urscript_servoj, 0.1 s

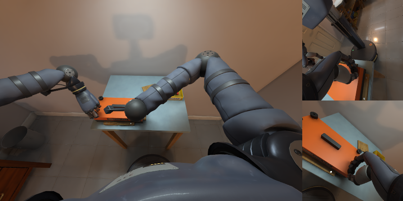R joints 85 16 -103 128 51 -101 127, 378 -14 84, -8 3 -100, 97 -25 -8, 17, tips 14 30 124, 24 61 125, 6 62 125, -10 43 56, -22 42 51. L joints 93 46 -108 94 122 -86 -115, 445 220 84, 8 2 -100, 91 40 8, 17, tips 16 -32 124, 24 -63 125, 6 -63 125, -10 -42 56, -22 -42 51. Torso joints 709. Base. Head -14 55. Camera 121 -17 570, 56 -14 -82, -24 -97 0
servoj([1.4828, 0.2810, -1.7996, 2.2332, 0.8944, -1.7638, 2.2201]) # right
rq_move(210) # right
set_thumb([0.014, 0.030, 0.124]) # right
set_index([0.024, 0.061, 0.125]) # right
set_middle([0.006, 0.062, 0.125]) # right
set_ring([-0.010, 0.043, 0.056]) # right
set_little([-0.022, 0.042, 0.051]) # right
servoj([1.6171, 0.8010, -1.8878, 1.6321, 2.1227, -1.4951, -2.0111]) # left
rq_move(211) # left
set_thumb([0.016, -0.032, 0.124]) # left
set_index([0.024, -0.063, 0.125]) # left
set_middle([0.006, -0.063, 0.125]) # left
set_ring([-0.010, -0.042, 0.056]) # left
set_little([-0.022, -0.042, 0.051]) # left
set_torso([0.709])
set_base([0.000, 0.000, 0.0000])
set_head([-0.2429, 0.9589])

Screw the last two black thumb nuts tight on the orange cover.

servoj([1.5476, 0.1348, -1.8305, 2.0787, 1.1913, -1.8730, 2.7075]) # right
rq_move(249) # right
set_thumb([0.017, 0.050, 0.117]) # right
set_index([0.022, 0.054, 0.122]) # right
set_middle([0.006, 0.051, 0.121]) # right
set_little([-0.022, 0.042, 0.050]) # right
servoj([1.6303, 0.6981, -1.9074, 1.6373, 2.0071, -1.6627, -2.3563]) # left
rq_move(251) # left
set_thumb([0.016, -0.053, 0.117]) # left
set_index([0.023, -0.054, 0.122]) # left
set_middle([0.006, -0.054, 0.121]) # left
set_ring([-0.011, -0.042, 0.056]) # left
set_little([-0.022, -0.042, 0.050]) # left
